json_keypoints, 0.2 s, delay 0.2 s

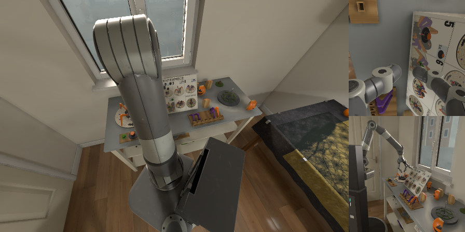R 338 -385 220, 2 -16 -99, 64 -76 14, 16, tips 0 -20 175, 30 125 157, 0 19 178, -30 123 159. Base. Head -63 53. Camera -27 90 828, 27 -54 -80, -89 -45 0
{"arm": {"points": [335.6, -365.7, 337.9, 326.8, -371.9, 217.0, 349.7, -399.1, 222.1], "thumb": [0.0, -20.4, 175.4], "index": [30.3, 124.5, 157.1], "middle": [0.0, 18.9, 178.0], "ring": [-30.3, 122.7, 158.9]}, "base": [0.0, 0.0, 0.000], "head": [-1.102, 0.924]}

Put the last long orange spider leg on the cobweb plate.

{"arm": {"points": [236.0, -435.3, 328.8, 227.9, -435.7, 207.8, 238.7, -469.7, 212.5], "thumb": [0.0, -20.2, 175.3], "index": [30.3, 124.9, 157.3], "middle": [0.0, 18.6, 177.9], "ring": [-30.3, 125.3, 156.6]}, "base": [-0.3, 0.0, 0.000], "head": [-1.101, 0.924]}
